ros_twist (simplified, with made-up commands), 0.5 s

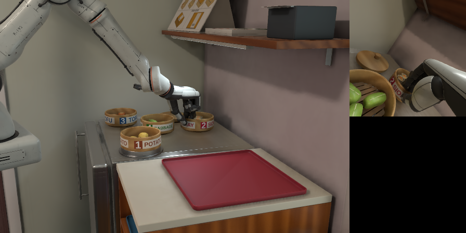R 775 -89 53, 35 6 -93, 92 16 36, 3, tips 21 53 176, 33 78 178, 9 77 178, -14 58 82, -30 58 74. Base. Camera -117 -1175 440, 59 77 -26, 79 -61 0

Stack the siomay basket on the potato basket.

twist: {linear: {x: 0.000, y: -0.001, z: 0.018}, angular: {x: 0.00, y: 0.00, z: 0.00}}
gripper: {position: 0.000}
thumb: {thumb_x: 0.000, thumb_y: 0.000, thumb_z: 0.000}
index: {index_x: 0.000, index_y: 0.000, index_z: 0.000}
middle: {middle_x: 0.000, middle_y: 0.000, middle_z: 0.000}
ring: {ring_x: -0.001, ring_y: 0.005, ring_z: -0.005}
little: {little_x: -0.002, little_y: 0.004, little_z: -0.006}
cmd_vel: {linear: {x: 0.000, y: 0.000}, angular: {z: 0.000}}
